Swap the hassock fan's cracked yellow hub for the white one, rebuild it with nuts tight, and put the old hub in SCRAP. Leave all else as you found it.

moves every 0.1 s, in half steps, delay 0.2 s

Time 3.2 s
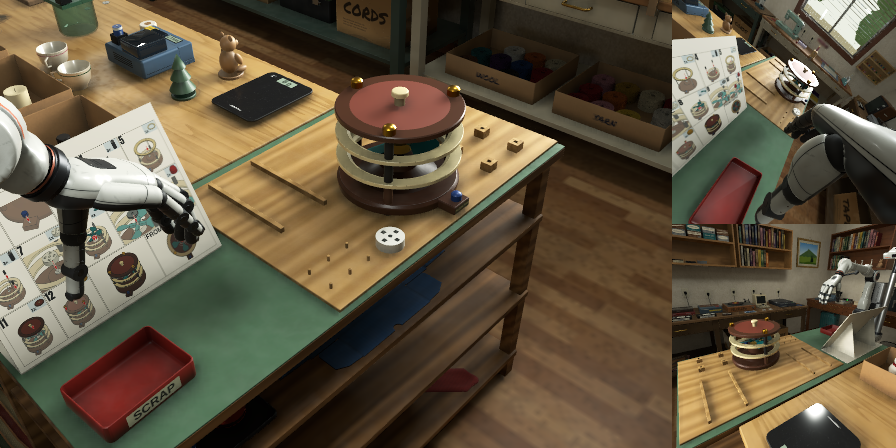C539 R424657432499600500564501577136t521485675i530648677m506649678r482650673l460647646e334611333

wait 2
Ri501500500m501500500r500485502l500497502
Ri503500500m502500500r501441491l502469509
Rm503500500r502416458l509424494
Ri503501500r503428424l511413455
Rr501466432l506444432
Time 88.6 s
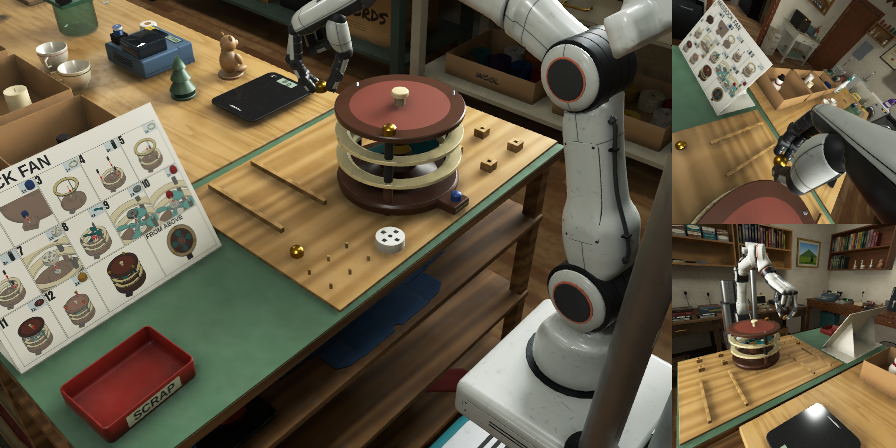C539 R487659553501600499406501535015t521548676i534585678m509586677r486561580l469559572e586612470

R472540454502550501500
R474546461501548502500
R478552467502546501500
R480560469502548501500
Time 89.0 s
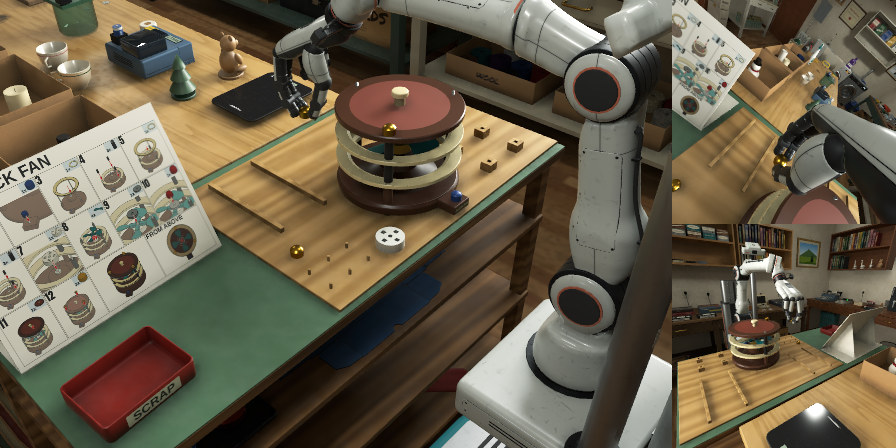C539 R480668543500600499427501568015t521548676i534585678m509586677r486561580l469559572e590611463

R481570472502550501500
R484578475502550501500
R484588475502556501500
R484598475501560498500
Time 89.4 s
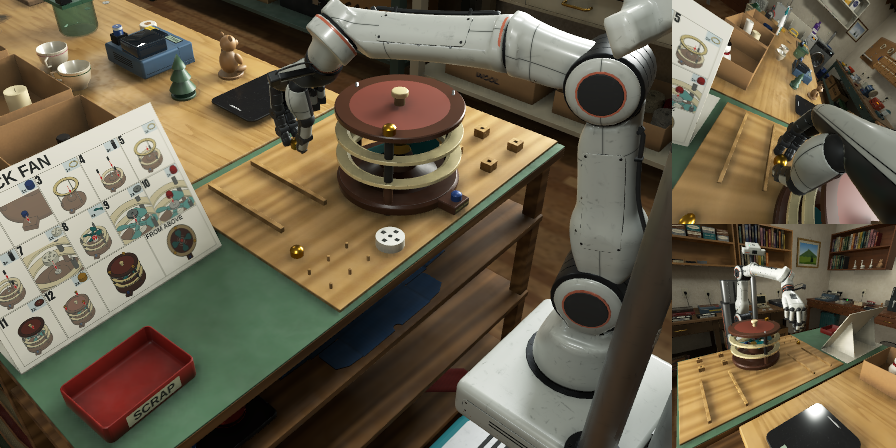C539 R476683537500600499457500590015t521548676i534585678m509586677r486561580l469559572e587611462

R484604477501562498500
R485600479501558498500
R492576485499534498500
R498548493499510498500
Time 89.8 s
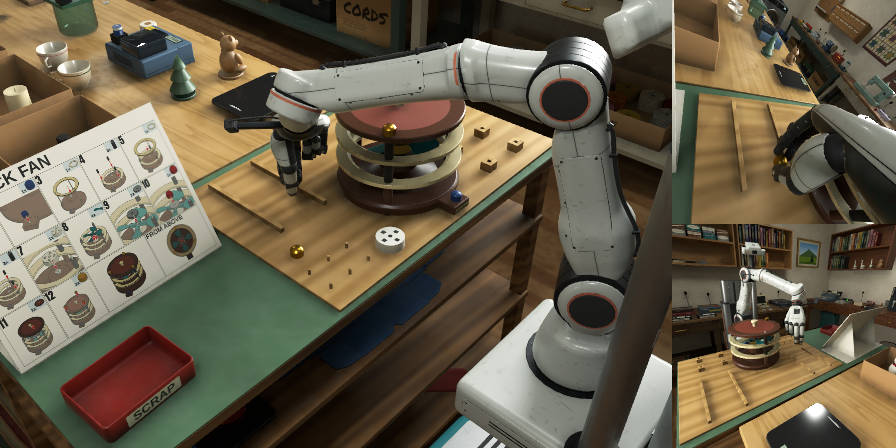C539 R472705532499600500502500600015t521548676i534585678m509586677r486561580l469559572e572615465

R502530499
R502524499500500500500t499507499i499497499
R502514501t499505499i499498499m500496498
R502506501
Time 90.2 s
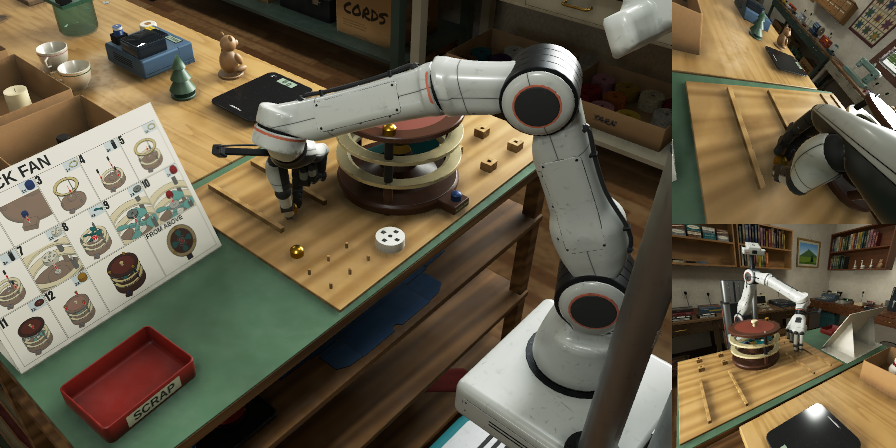C539 R471714531501600500507500600016t521548676i534585678m509586677r486561580l469559572e567617466

hold
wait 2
Rt500503499i500499500m500498499
Rt500501500i500500501m500499500
Rt500499500i500501500m500501500
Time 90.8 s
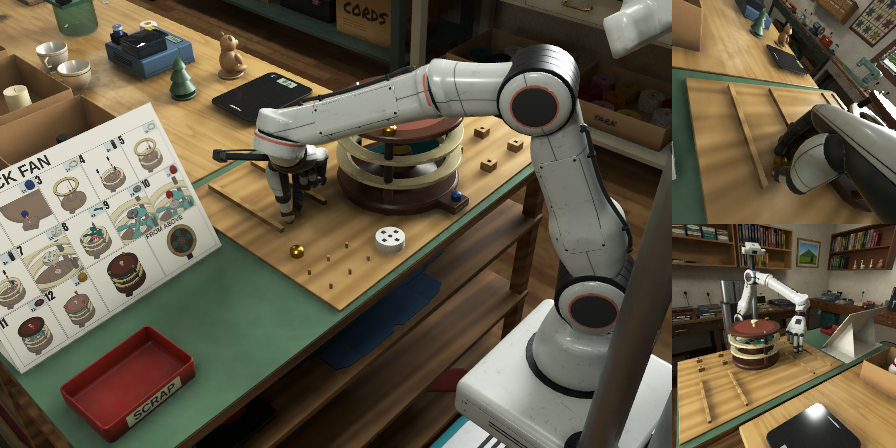C539 R471715531500600500507500600016t521548676i533585678m509586677r486561580l469559572e567617466

Rt500498500i500502500m500502500
Rt500497500i500503500m500502500
Rt500497500i500503500m500503500
Rt500494500i500506500m500506500r500497504l501498503
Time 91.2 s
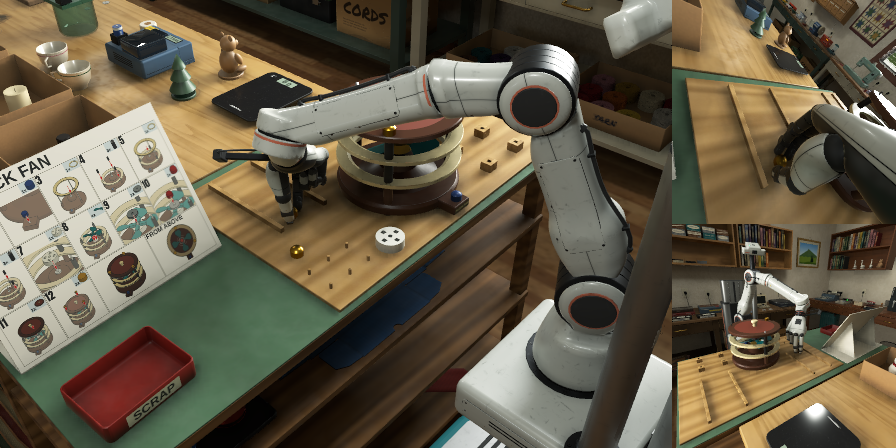C539 R471715531500600500507500600020t521546676i533587678m509588678r486561580l469559572e567617467

Rm500505500r500496505l501497505
Rr500497509l501497508
Rr500499506
hold
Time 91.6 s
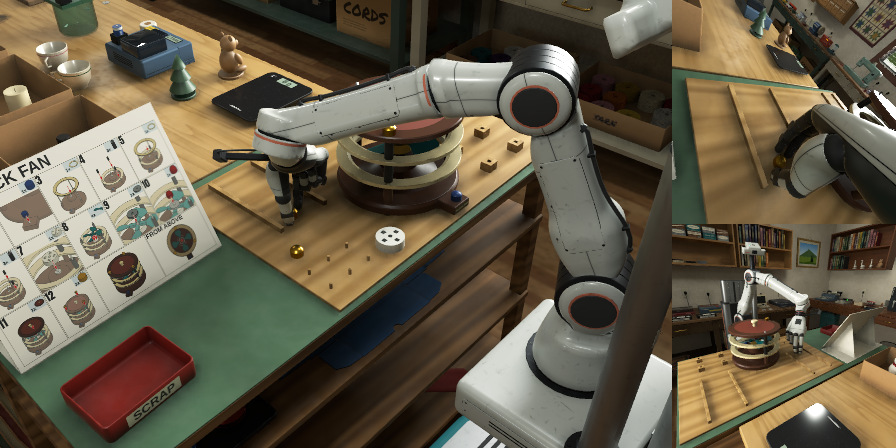C539 R471715531500600500507500600031t521540676i533593678m509593678r486558584l469557576e567617467

R502496499r500500503l500500502
R504482499r500500503l500500503
R504458501
R510432501500502500500r500500503l501500502
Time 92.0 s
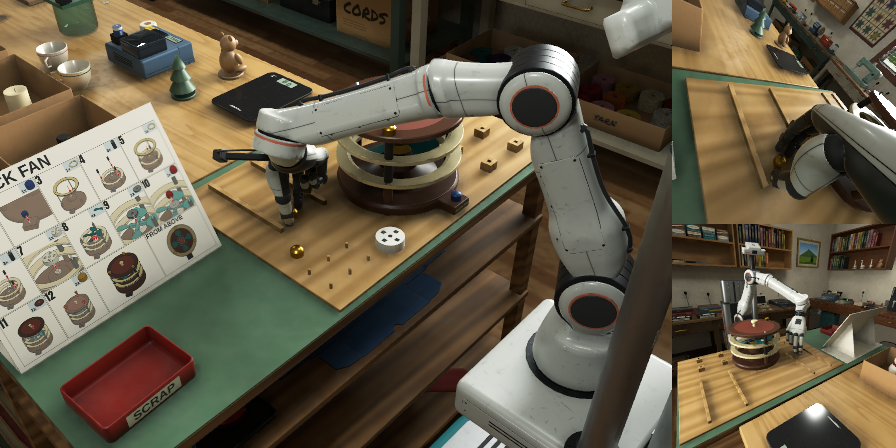C539 R471715531501600500507500600032t521540676i533593678m509594678r486557590l469556581e567616466

R525414499500508500500l501500502
R537400500500512500500
R546396501500514500500
R548396499498514499500
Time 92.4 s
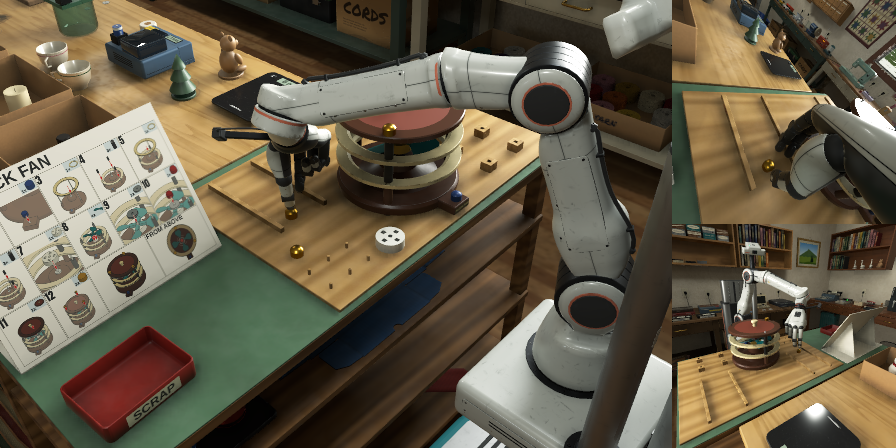C539 R475699531500600500511500599032t521540676i533593678m509594678r486557593l470556584e574614464

R550394500499516498500
R554396501499516498500
R558398500501516498500
R566404501501518498500
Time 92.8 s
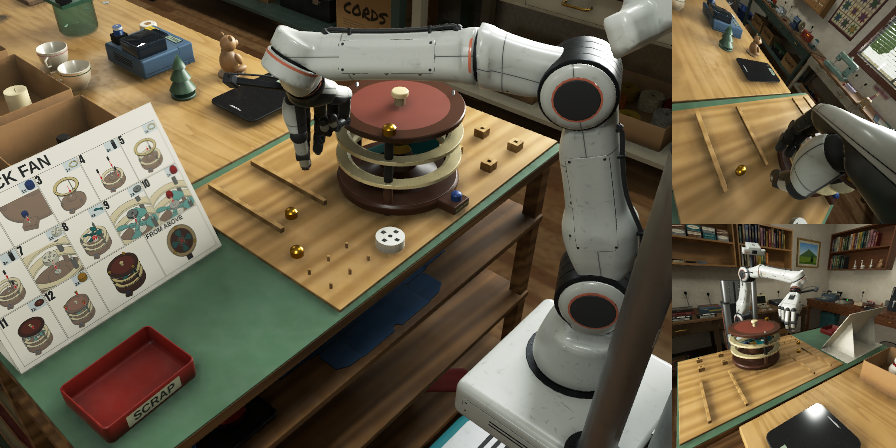C539 R485676531499600500522500598032t521540676i533593678m509594678r486557594l470556585e581612462

R577416501499518498500
R591436501499516498500
R604462501499516498500
R602484500499516498500
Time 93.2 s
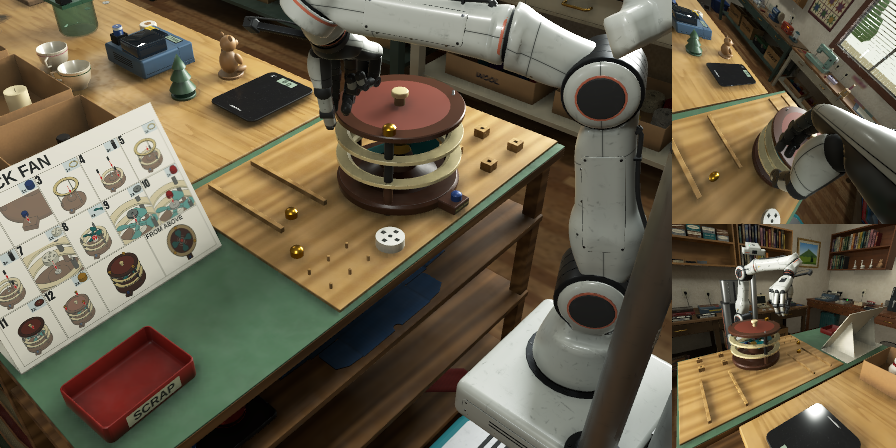C539 R500656531499600500534500594032t521540676i533593678m509594678r486557594l470556585e591610459

R587496500499514496500
R562502501499510496500
R537504502
R518504501
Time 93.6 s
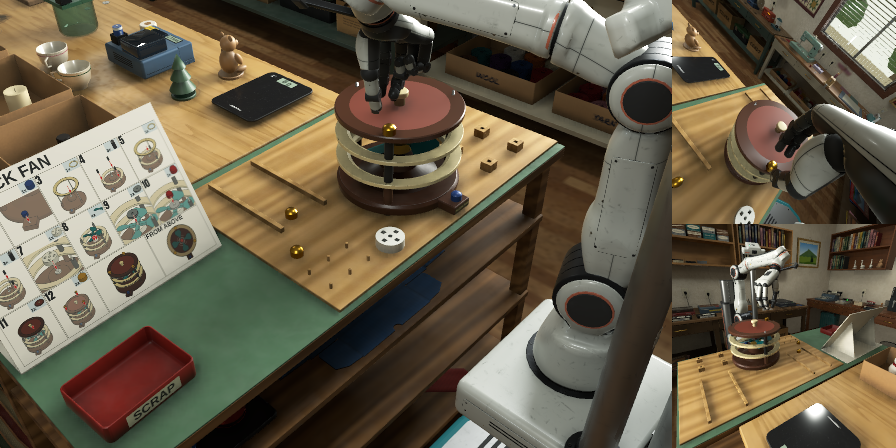C539 R520653531499600500544501590032t521540676i533593678m509594678r486557594l470556585e602610454

R508504500
hold
hold
hold
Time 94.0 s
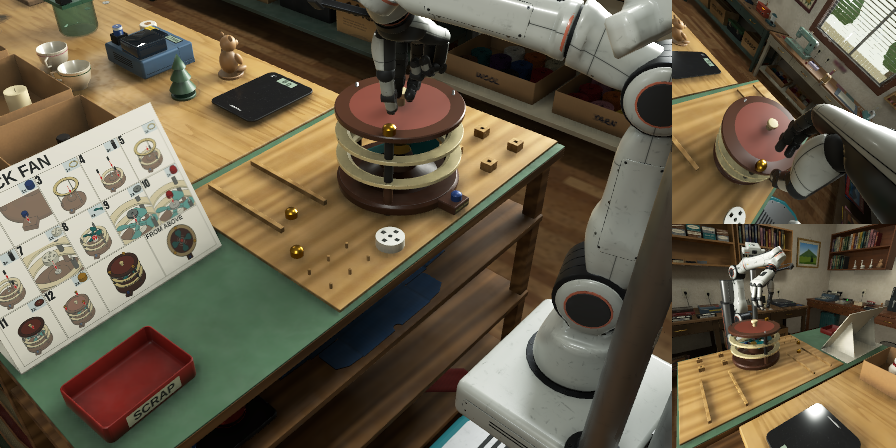C539 R524654531500600500545500589032t521540676i533593678m509594678r486557594l470556585e604610453

hold
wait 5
R493510502
R486524504
R484534504
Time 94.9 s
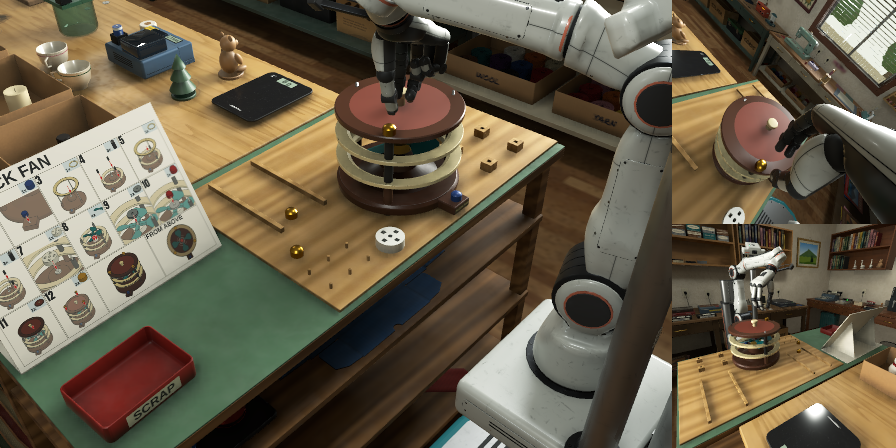C539 R523654531500600500545500589032t521540676i533593678m509594678r486557594l470556585e603610454

R489538503
R493538502
R498536501
R502530501
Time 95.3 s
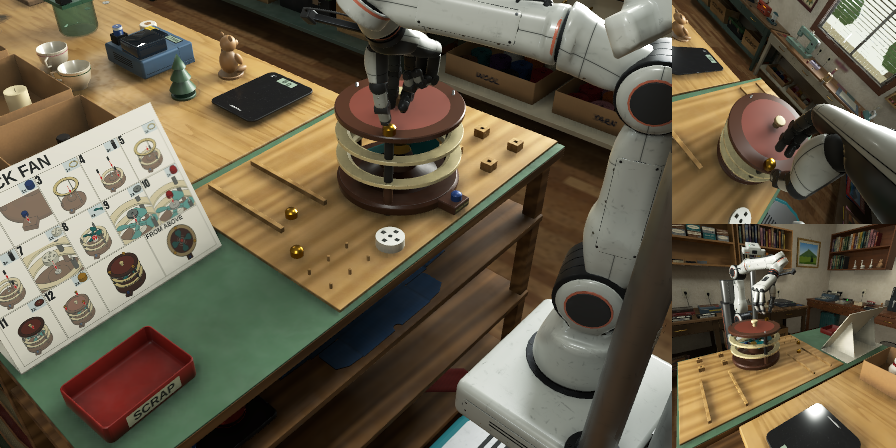C539 R520662532501600500545500589032t521540676i533593678m509594678r486557594l470556585e601610454

R502522501
R502512499
R502506499
R502502501
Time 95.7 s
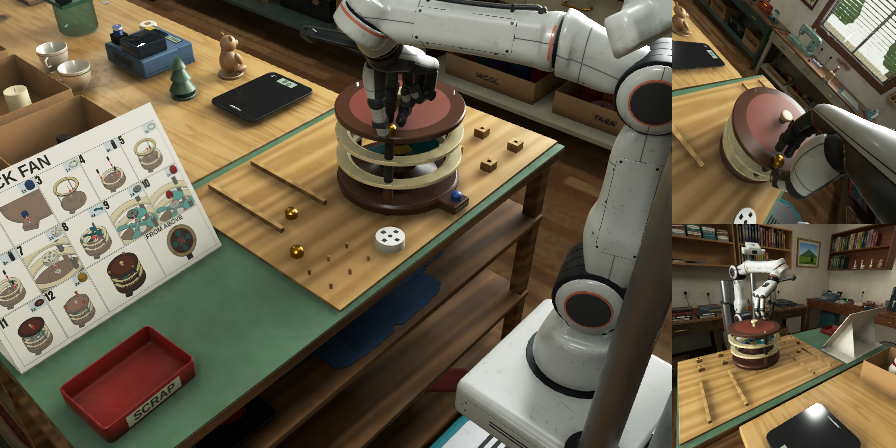C539 R520668532500600500545500589032t521540676i533593678m509594678r486557594l470556585e602610454

hold
hold
Rt501502500i500497500m500498500
Rt501507500i500492500m500492500
Rt500504500i500496500m500496500
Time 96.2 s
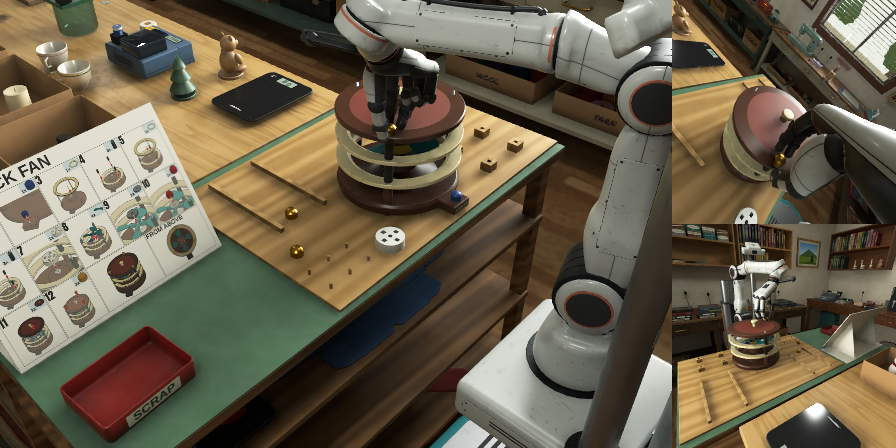C539 R520669532500600500545500589032t521540676i533593678m509593678r486557594l470556585e602610454

Rt501506499i500497499m500497499r500500499l500500498
Rt501513496i499494497m500496497r500500496l500500496
Rt502522493i498489496m500491496l501500496
Rt501518494m500493497r500500496l501501496
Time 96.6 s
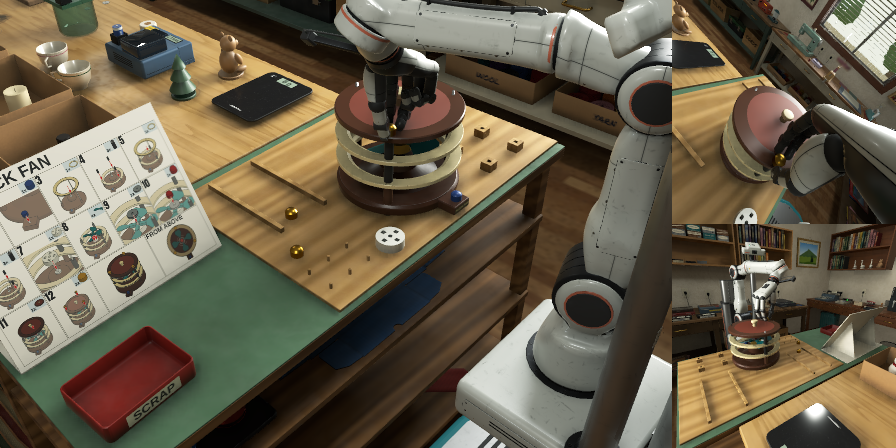C539 R520669532500600500545500589019t522548675i534588678m509588677r486557592l470556583e602610454

Rt501512497i499491498m500495499r500500496l501501496
Rr500500496
Rr500501496l500501497
Rt501514496i498490497m500494498r499501496l500501497
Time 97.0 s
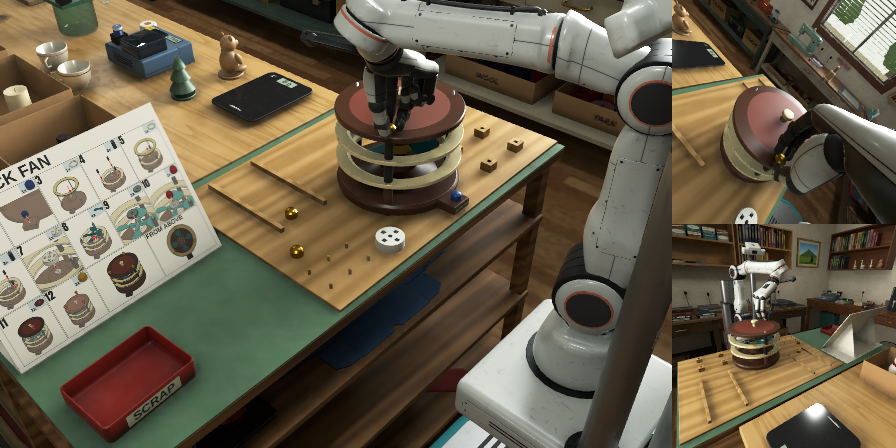C539 R520669532500600500545500589016t522550675i534587678m509586676r486557587l470557578e602610454

hold
Ri498490497r499501496l500501497
hold
hold
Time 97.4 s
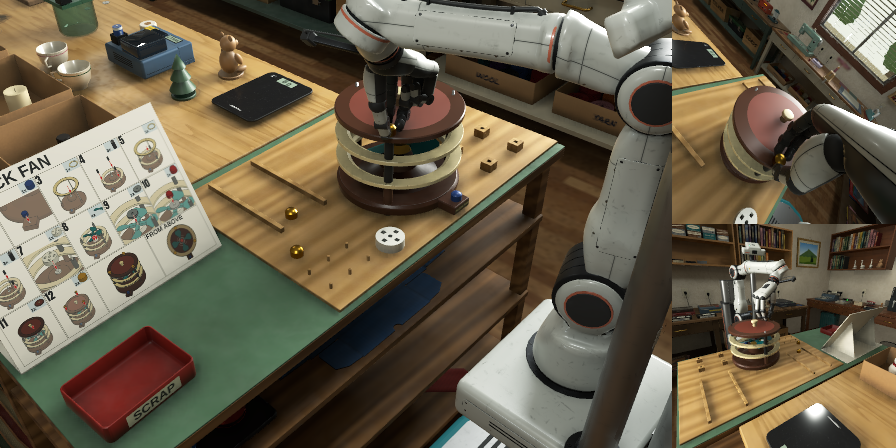C539 R520669532500600500545500589015t522550675i534587678m509585676r486558583l469558575e602610454

R502500501500476500500r500502498l500501498
R502500499500452500500
R502498499502444501500t502518494i498490497m500493497r500502499
R502498499501442502500t502520494i498488497m500492497
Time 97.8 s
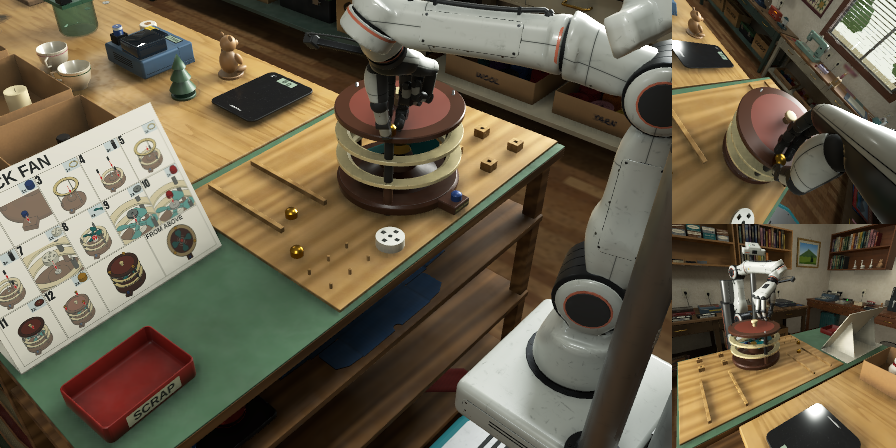C539 R520669532501600499529500596015t522550675i534586678m509585676r486560580l469559572e607610452

R502498499501442502500t502523492i498487496m500491496
R502500499501442502500t502522492
R502500501501444502500i497486495m499490496
R502500501499444502500
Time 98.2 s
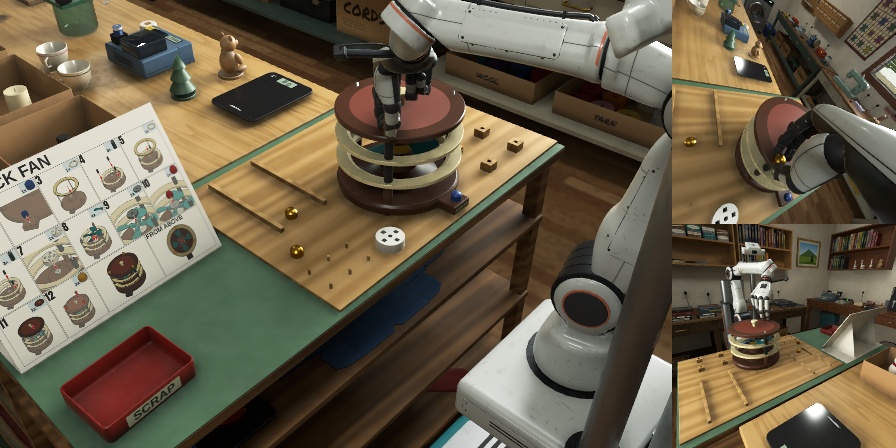C539 R521669532501600500485500599014t522550675i534586678m509585676r486560580l469560572e617612444

R502500499499444502500
R502500499501444502500
R502500499501444502500
R502500501499448502500
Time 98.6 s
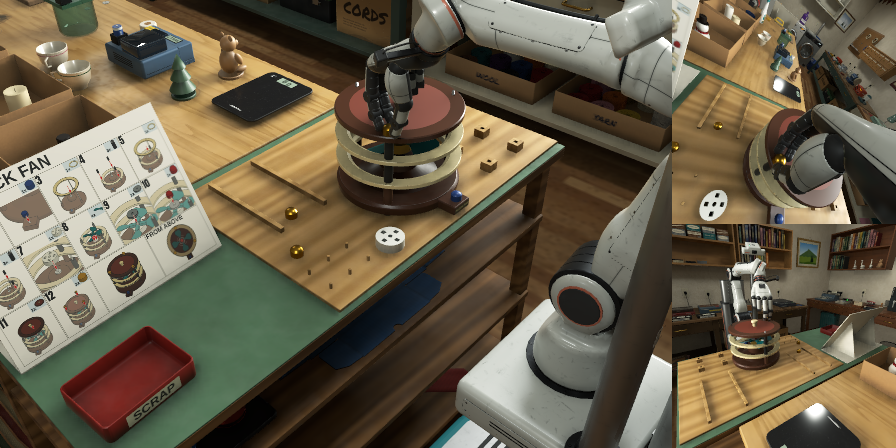C539 R521669532501600500445501583014t522551675i533587678m508585676r486560580l469560572e618614438

R500500500499466502500
hold
hold
hold
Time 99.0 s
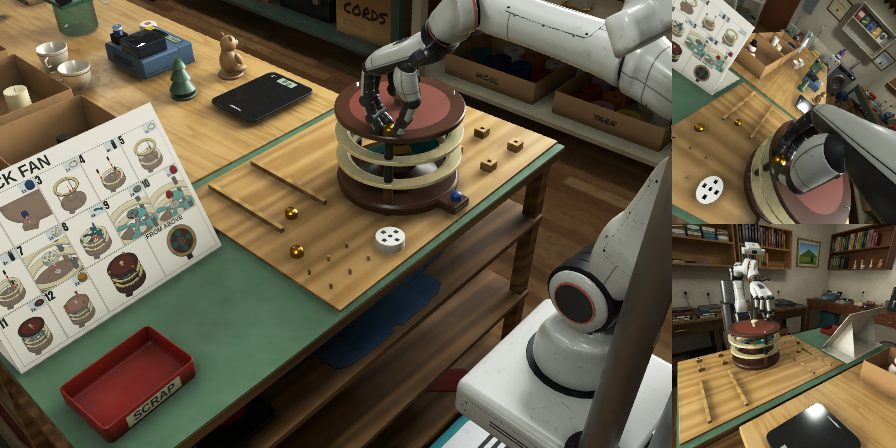C539 R521669533500600500425500566014t522550675i533586678m508584676r486560580l469560572e616614436

R501500498500500500500t500512496i499492498m500495498
Rt500501500i500499500m500499500
Rt500499500i500501500m500501500
Rt500498500i500502500m500501500
R501500498t500498500i500502500m500502500
Rt500498500i500502500m500502500
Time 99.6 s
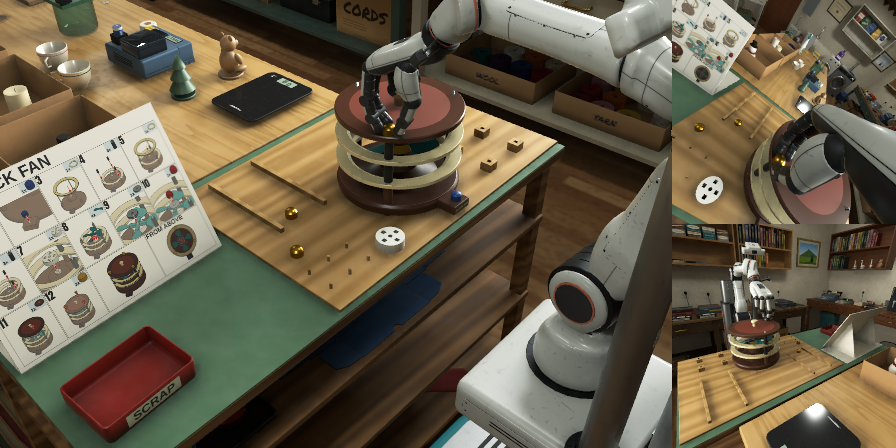C539 R521668533500600500425500567018t522548676i534588678m508586677r486560580l469560572e616614436

Rt500494500i500505500m501506500r500498503l500499502
Rt499493501i500506500m501507500r500497509l501497508
Ri500506500m501507501r500499507l501498505
Rm501502501r500499504l502496505
Rr500500503l501498504
